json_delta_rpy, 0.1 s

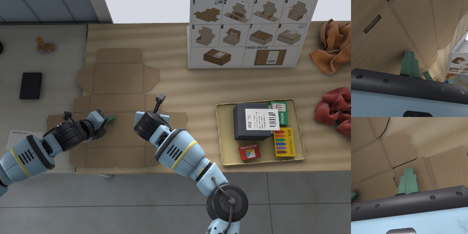R 694 -134 18, 40 0 -92, -13 -99 -5, 0. L 687 27 17, 48 -45 -75, 50 -56 66, 0. Base. Camera 411 -212 1023, 27 0 -96, -1 -100 0

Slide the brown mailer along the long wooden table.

{"right": {"position": {"x": -15.9, "y": 8.9, "z": 0.2}}, "left": {"position": {"x": -15.6, "y": 8.8, "z": 0.4}}}
